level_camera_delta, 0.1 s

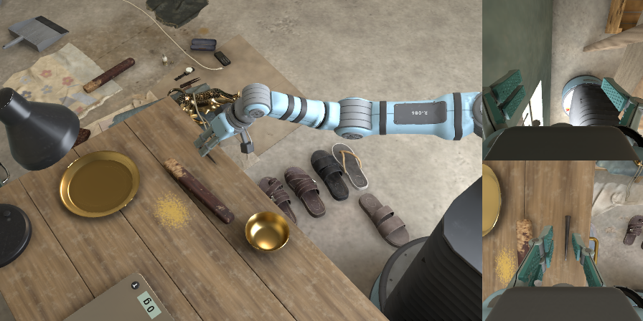R -84 992 773, -51 85 13, 70 33 63, 32. L 445 1030 3, 3 100 -3, -69 4 72, 120. Camera 1796, 0 81 59, 100 0 0

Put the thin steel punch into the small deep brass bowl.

R488501516500497500500 L500500500500500500500
